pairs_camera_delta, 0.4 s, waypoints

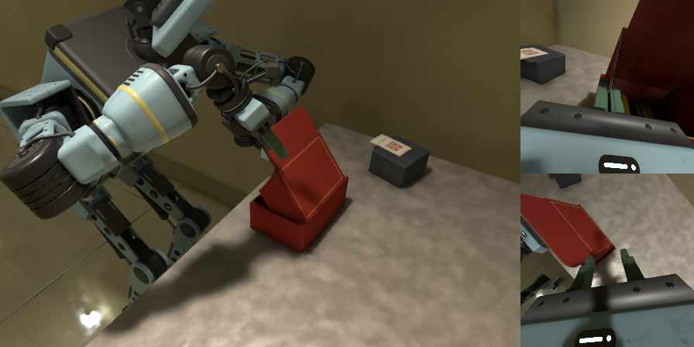R 28 -51 819, 55 61 57, 43 37 -82, 47. L 132 -39 1068, 83 38 -41, -56 48 -68, 2. Base. Camera 727, 0 -79 -61

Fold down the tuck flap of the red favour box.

R: position x=+65 y=-46 z=+44 rotation rx=-4.9 ry=-17.3 rz=-11.1 grip=+24 | L: position x=+2 y=+2 z=+3 rotation rx=+0.5 ry=-0.9 rz=+0.5 grip=-2 | base forward=+1 left=+0 turn_left=+0.0
